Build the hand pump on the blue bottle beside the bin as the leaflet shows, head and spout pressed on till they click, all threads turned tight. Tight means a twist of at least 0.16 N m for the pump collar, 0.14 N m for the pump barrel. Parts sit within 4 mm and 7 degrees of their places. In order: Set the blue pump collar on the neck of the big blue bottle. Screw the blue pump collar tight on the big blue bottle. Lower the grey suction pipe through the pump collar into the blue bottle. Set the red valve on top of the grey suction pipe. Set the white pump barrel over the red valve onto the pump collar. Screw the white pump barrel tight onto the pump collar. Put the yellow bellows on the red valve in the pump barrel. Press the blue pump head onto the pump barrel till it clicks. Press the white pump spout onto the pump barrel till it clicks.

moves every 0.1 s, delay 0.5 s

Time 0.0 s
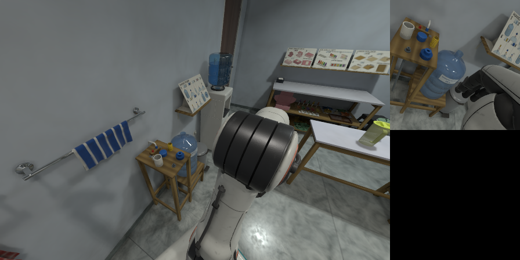C537 R558642384499600500440500580136t521485675i530648677m506649678r482650673l460647646e523537287

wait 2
Ri501500500m501500500r500485502l500497502
Ri503500500m502500500r501441491l502469509
Rm503500500r502416458l509424494
Ri503501500r503428424l511413455
Rr501466433l506444432
Rr501493463l502483450
Rr501500491l501500480
R499500500i500499500r501500497l501501494
R492499497500498500500t500506502i500494501m500494500l501501495
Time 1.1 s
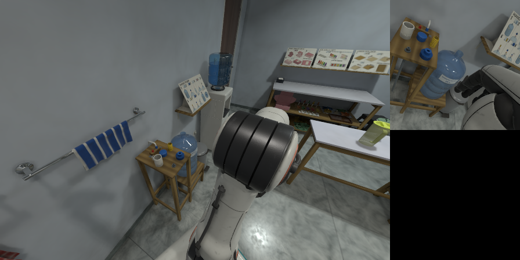C537 R558642384499600500440500580136t521485675i532648677m508649678r483591662l463611655e523537287

R480498493500496500500t500511502i500489501m500488500
R465497489500493500500t500511501i500492499m500488500
R454497486500491500500t500511500i500496498m500488500
R447497484500489500500t500509499i500495498m500488500
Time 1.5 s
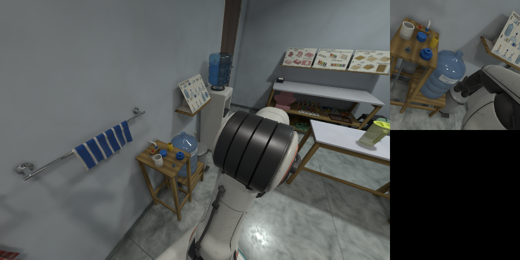C537 R558642384499600500440500580136t521484675i534648677m509649678r485557595l469554590e523537287

R444496483500489500500t500511500i500490500m500488500
R442496482500488501500t500512500i500488500m500488500
R443496482500488501500t500512500i500487500m500488500
R442497482499488501500t500510500i500490500m500495500
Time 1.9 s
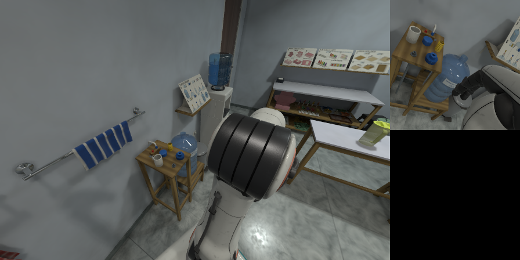C537 R550641381500600500436500577121t522494677i533635680m509639678r486557594l470555585e519536283

R443496483499488502500t500503500i500495500m500495500
R442496483500488502500t500503500i500498500
R443497482500489502500t500503500i500498500m500497500l500500499
R443497482500489502500t500514499i500493500m500493499r500501497l500501497
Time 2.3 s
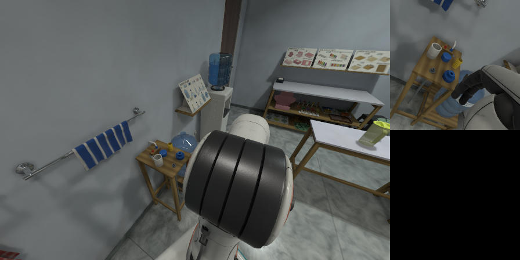C537 R526640374501600500424501565097t522507677i533625678m509624678r486557594l470555585e512536272

R442497482500488502500t500502500i500498500m500499500r500501500l500500499
R443496483500488502500t500498500i500501500m500502500r500500501l501500501
R442496482499488502500i500504500
R443496483500488502500
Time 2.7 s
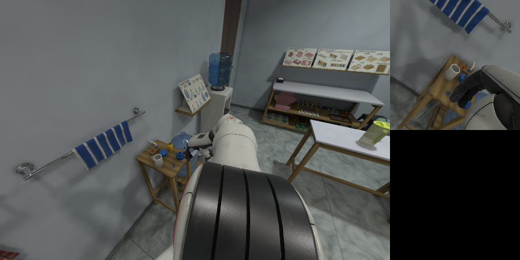C537 R501639367501600500413501550080t522515677i533616678m509616678r486557594l470555585e511537261

R443496483500489502500
R443496483500489502500
R446497484500489502500
R454497486500491503500
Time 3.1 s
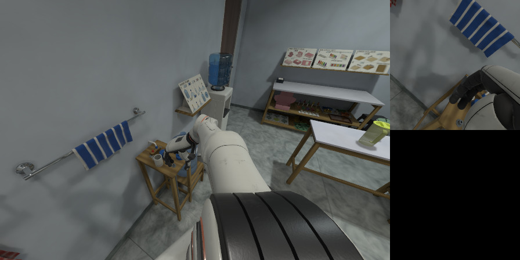C536 R476638359502600500406502534072t522521677i533613678m509614678r486557593l470555584e516538256

R463497489500493503500
R477498493500495502500
R491499498
R499499500499500502500
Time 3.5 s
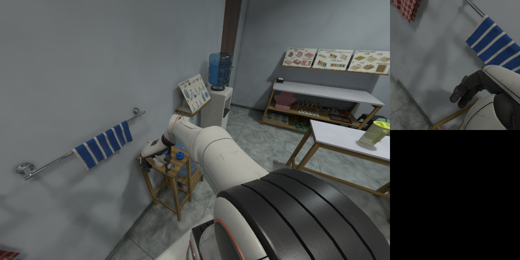C536 R451636351502600500402502517077t521518677i533615678m509616678r486557594l470555585e520537261

hold
hold
R501502500
R500509500e500509500
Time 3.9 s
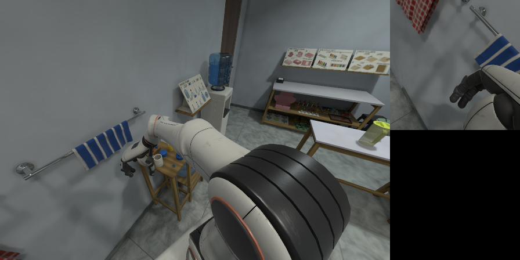C536 R435635346502600501400502506077t521518677i533616678m509616678r486557594l470555585e520536267

R500517500e500518500
R501523500e500522500
R501525501e499521501
R500523500e499521501
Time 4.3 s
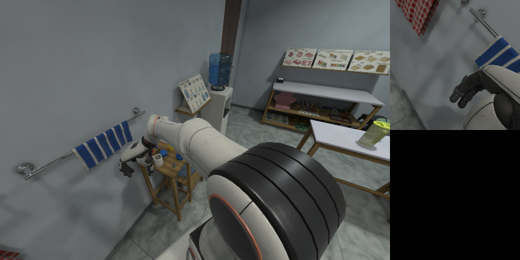C536 R435635346501600500400501505077t521518677i533616678m509616678r486557594l470555585e519536268

R500521500e500521500
R501519500e501521499
R501516500e501521498
R501509500e502516497
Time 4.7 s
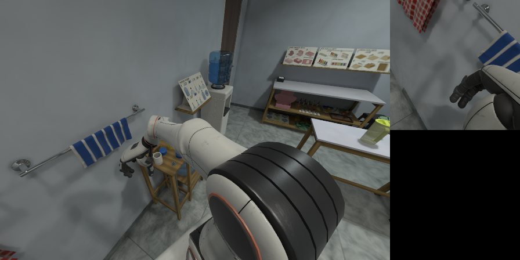C536 R435636346500600500400500505077t521518677i533616678m509616678r486557594l470555585e519536268

R500502500
hold
hold
hold
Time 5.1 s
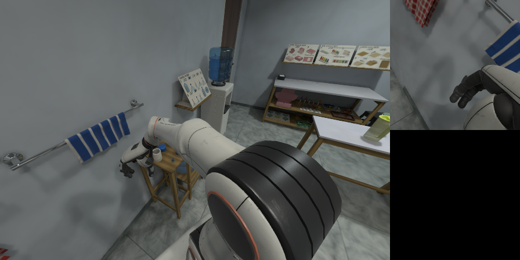C537 R435637346500600500400500505077t521518677i533616678m509616678r486557594l470555585e519537268

R501500500
B500498501
B502493503
B503485506
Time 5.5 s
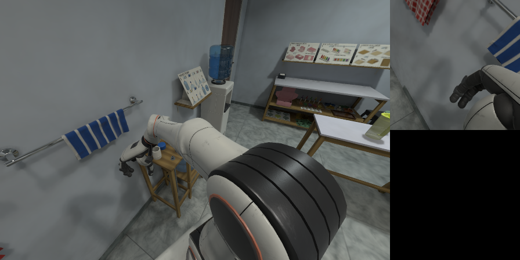C536 R434635346500600500400500506077t521518677i533616678m509616678r486557594l470555585e519536267

B505477510
B507469513
B508463516
B509457519
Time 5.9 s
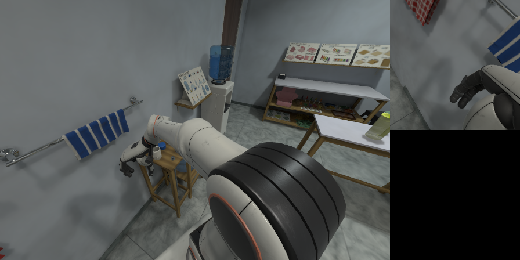C536 R435635346500600500400500506077t521518677i533616678m509616678r486557594l470555585e519536268

B511452521
B513446523
B513442525
B514439526
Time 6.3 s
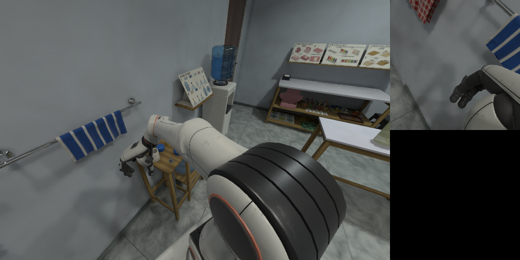C536 R435635346501600500400501506077t521518677i533616678m509616678r486557594l470555585e518536266

B515435528
B516433529
B516430530
B516430530
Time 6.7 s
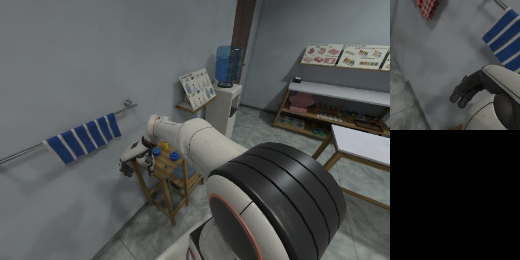C536 R435635346501600500400501506077t521518677i533616678m509616678r486557594l470555585e517536265

B516431530
B516434529
B516435529
B515437527
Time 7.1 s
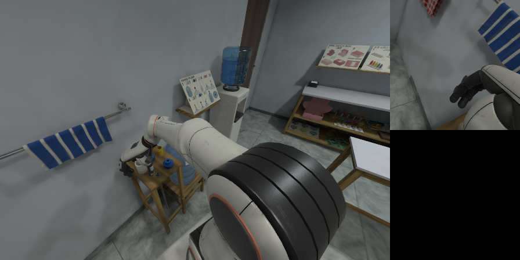C536 R435635346500600500400500506077t521518677i533616678m509616678r486557594l470555585e517536265

B513441526
B512444524
B512449522
B511455520
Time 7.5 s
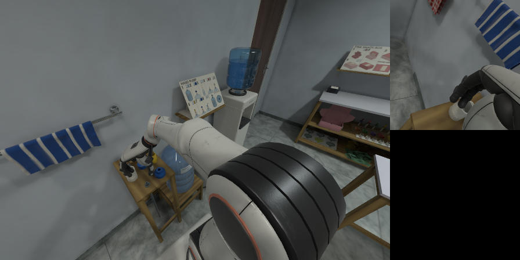C536 R435635346500600500400500506077t521518677i533616678m509616678r486557594l470555585e517536265

B509461517
B507468514
B505475511
B504482508
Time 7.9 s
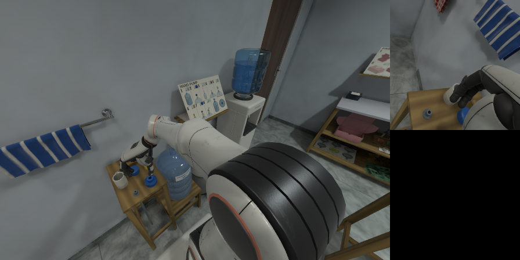C537 R434635346500600500400500505077t521518677i533616678m509616678r486557594l470555585e519536267

B502489504
hold
hold
hold
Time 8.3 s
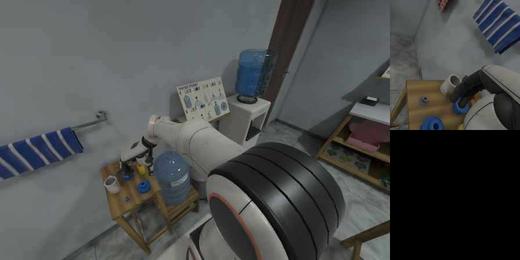C537 R434635346500600500400500505077t521518677i533616678m509616678r486557594l470555585e518536266

hold
hold
R500512501
R499526503
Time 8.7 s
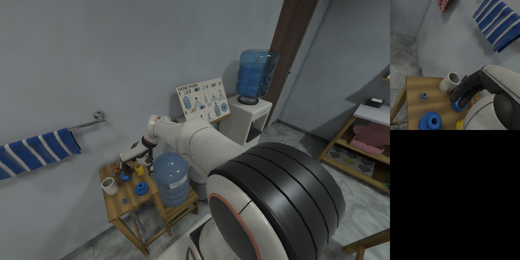C536 R435635346500600500400500506077t521518677i533616678m509616678r486557594l470555585e519536268

R497538504
R497542505
R498539504
R499530503
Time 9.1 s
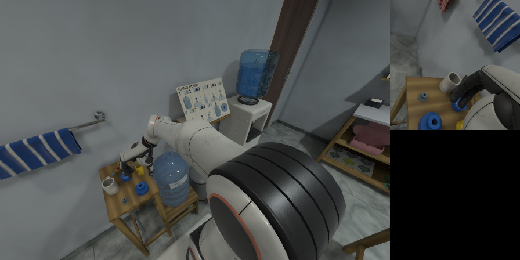C536 R434635346500600500400500506077t521518677i533616678m509616678r486557594l470555585e519536268

R500517501501500501500
hold
hold
hold
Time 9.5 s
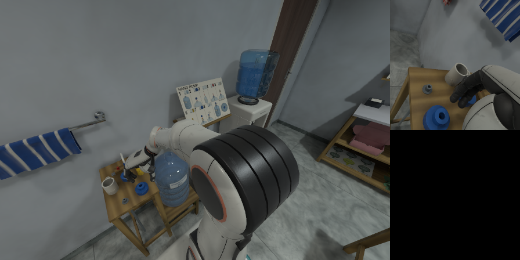C537 R433652348501600499400501505077t521518677i533616678m509616678r486557594l470555585e515536275

R500500500
hold
R498502499
R493506497
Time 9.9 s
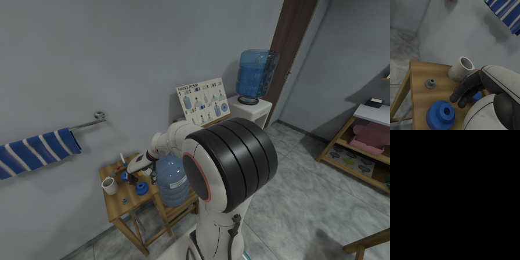C537 R433658349500600500400500505077t521518677i533616678m509616678r486557594l470555585e511536280

R490511495
R491516495
R494517497
R498517499
R500513499t500507500i500495500m500495500
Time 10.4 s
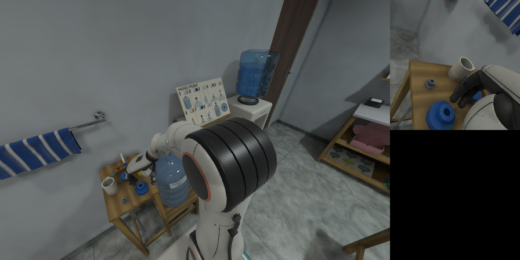C536 R432659348500600500400500505077t521518677i533616678m509616678r486557594l470555585e511536281

R501507499t500512500i500489500m500489500
Rt500505500i500494500m500493500
Rt500510499i500496499m500496499r500500498l500500498
Rt502524495i499490498m500492497r500500496l500500496
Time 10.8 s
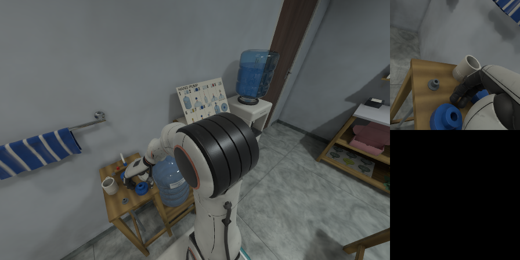C537 R428666347501600500400501505077t521518677i533616678m509616678r486557594l470555585e508536285

Rt503540490i498482497m500484495r500500496l501500496
Rt503539489i498480496m500482495r500500496l501501496
Rt503540489i498477496m500480495r500500496l501501496
Ri498476496r500500496
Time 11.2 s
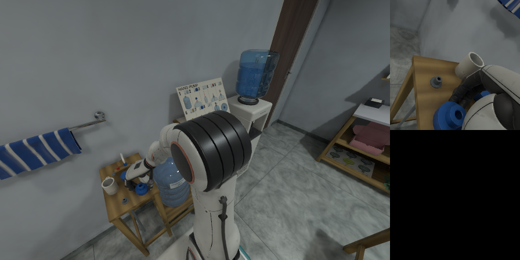C537 R428669347500600500400500505063t521524677i534609678m508608678r486557594l470555585e506537287

Rt504539489r500501496l501501497
Rt504537490i498479496m500482495r500501496l500501497
Rt504533492i498483497m500485496r500501496l500501497
Rt504529493i498485497m500487496r500501496l500501497
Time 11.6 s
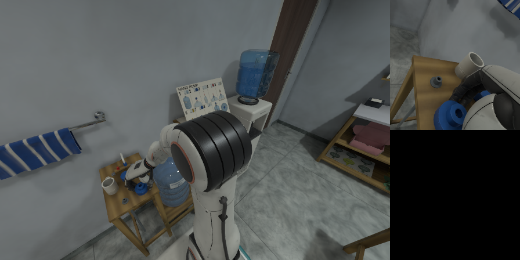C537 R428669347500600500400500505058t521529676i534609678m509608677r486557589l470556580e506537287

Rt503526494m499488497l500501497
R500497500t503523496i498487498m499489498r499502498l500501498
R501485500m500490498r499502498l500501499
R502472502t503524495
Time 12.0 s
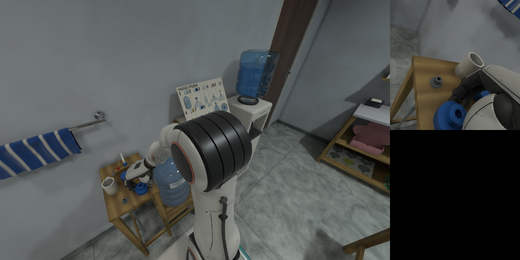C537 R428669347500600500400500505058t521528676i535608678m509607677r486557584l470557576e506537287

R506465514m500490497r500502499
R511467529
R516478544499499500500t502527494i498485498m500488497
R521490555t502529494m500487497
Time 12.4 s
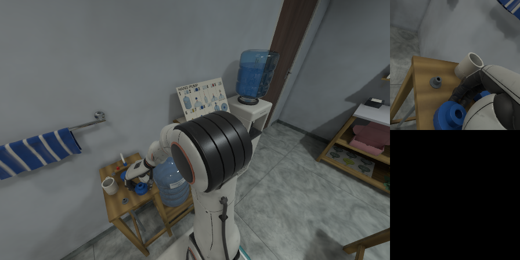C537 R428668347500600500400500505059t521528676i534608678m508607678r486559581l469559573e507537287

R523497560t502530493i498484497
R523497561500499499500
R522496559t503529493
R522496559
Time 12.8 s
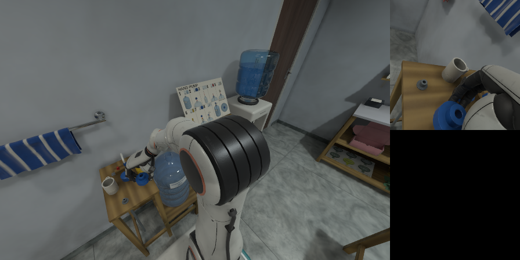C536 R431654355499600501400499505059t522528676i534608678m509607677r486561580l469559572e510536283

R522496557501500500500
R520497551501499500500
R515504538t503528494i498485498m500488497
R509510524
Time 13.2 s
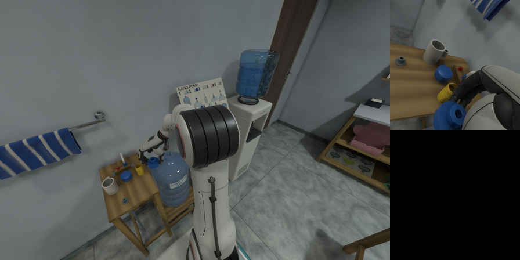C537 R441652381500600499400500503058t522528676i534608678m509607678r486561580l469559572e506539298

R503508510
R501502502
R500499498
hold
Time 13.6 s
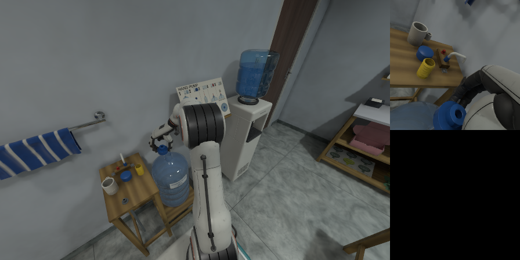C537 R449651404499600499400499502058t522528676i534608678m509607678r486561580l469559572e505545315

Rt502527494
hold
hold
R500499498
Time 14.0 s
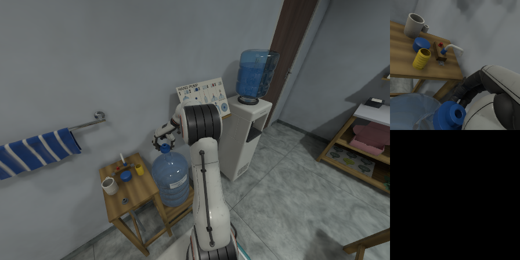C537 R451654409500600500400500502058t522528676i534608678m509607678r486561580l469559572e505549321

hold
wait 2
R505501495
R508503491
R509503489
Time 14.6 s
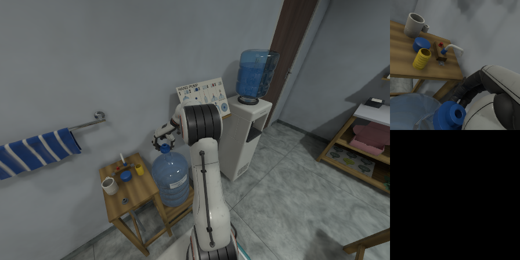C537 R451654408500600500400500502058t522528676i534608678m509607678r486561580l469559572e505548321

R508504490
R507504492
R505504495
R502504497
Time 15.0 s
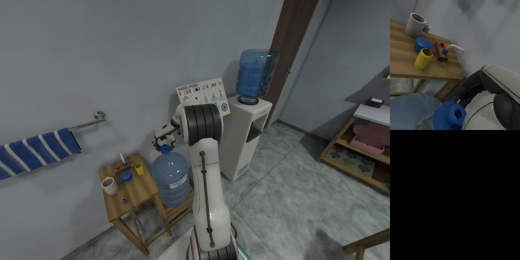C537 R452655407500600500400500502058t522528676i534608678m509607678r486561580l469559572e505548320

R501504499
R500505499
R501505499
hold
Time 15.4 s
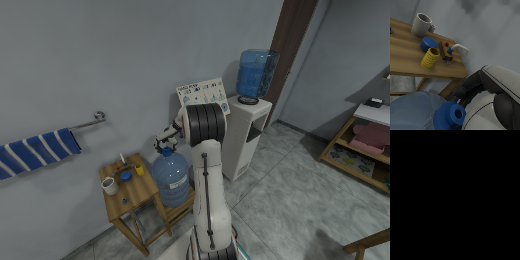C537 R455657404500600500400499502058t522528676i534608678m509607678r486561580l469559572e506546318

R500500499
R500499499
hold
R501500499
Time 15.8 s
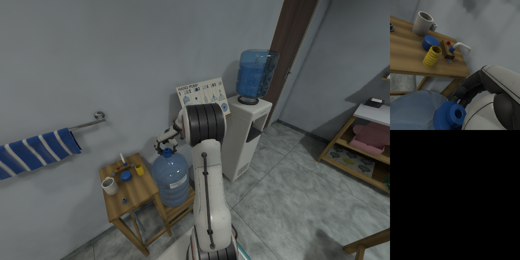C537 R455659403500600500400500502058t522528676i534608678m509607678r486561580l469559572e506547318

R500504499
R500508499
R500507499
R501503499500502500500
R500500499500513500500
